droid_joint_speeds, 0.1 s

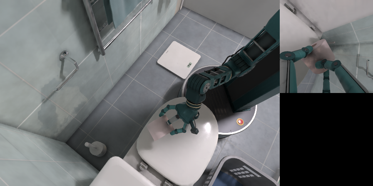R joints -21 3 110 30 -89 50, 491 208 191, 72 22 -66, 61 -66 44, 69, tips 0 -51 152, -21 -12 134, -46 27 153. Torso joints 465. Camera 632 354 988, -6 -37 -93, -99 16 1

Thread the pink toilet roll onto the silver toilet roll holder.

[0.04, 0.27, -0.15, -0.29, 0.41, 0.04, 0.63, 0.000, 0.000, 0.000, 0.000, 0.000, 0.000, 0.000, 0.000, 0.000, 0.000]
